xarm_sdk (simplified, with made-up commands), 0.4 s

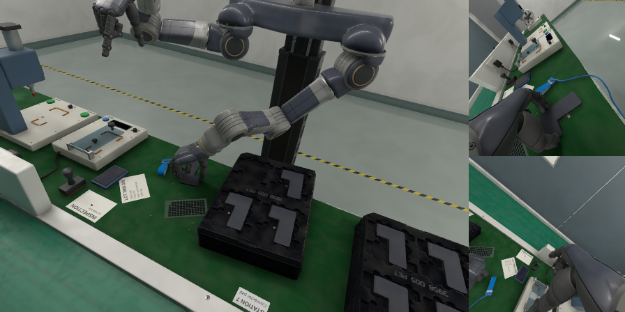R 491 -310 362, 0 0 -100, 100 0 0, 72, tips 15 -12 123, 15 106 124, 6 44 74, -10 40 67, -21 39 60. L 475 -133 17, 0 0 -100, -23 97 0, 50, tips 15 -13 125, 23 -79 126, 6 -78 125, -10 -41 62, -22 -40 56. Camera 992 221 563, -74 -31 -60, -44 89 9
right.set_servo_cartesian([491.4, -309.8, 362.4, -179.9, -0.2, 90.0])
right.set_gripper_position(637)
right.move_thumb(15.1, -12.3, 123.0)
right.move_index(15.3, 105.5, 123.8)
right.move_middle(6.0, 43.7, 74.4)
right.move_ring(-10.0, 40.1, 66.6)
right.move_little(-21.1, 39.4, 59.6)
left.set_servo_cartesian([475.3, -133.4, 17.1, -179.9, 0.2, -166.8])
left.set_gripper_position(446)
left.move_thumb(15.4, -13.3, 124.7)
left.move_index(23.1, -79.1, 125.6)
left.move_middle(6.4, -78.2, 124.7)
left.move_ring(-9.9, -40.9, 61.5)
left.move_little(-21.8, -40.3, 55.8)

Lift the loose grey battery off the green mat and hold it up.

right.set_servo_cartesian([491.4, -309.8, 362.4, -179.9, -0.1, 90.1])
right.set_gripper_position(634)
right.move_thumb(14.9, -12.0, 123.1)
right.move_index(15.6, 105.6, 124.2)
right.move_middle(6.0, 43.7, 74.2)
right.move_ring(-10.1, 40.2, 66.8)
right.move_little(-21.6, 39.3, 59.5)
left.set_servo_cartesian([475.6, -133.4, 21.4, -179.9, 0.2, -166.8])
left.set_gripper_position(272)
left.move_thumb(15.6, -22.1, 123.4)
left.move_index(23.1, -74.2, 124.5)
left.move_middle(6.4, -72.9, 123.9)
left.move_ring(-9.9, -40.9, 60.6)
left.move_little(-20.8, -40.3, 54.8)
